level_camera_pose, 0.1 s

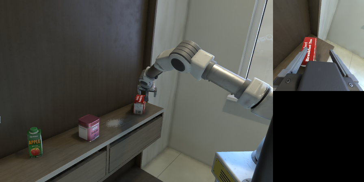R 97 421 1151, 11 64 76, 99 0 -15, 80. Camera 543, 2 33 94, 100 -7 0
R524605538511564576599500485080

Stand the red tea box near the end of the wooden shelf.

R523605536
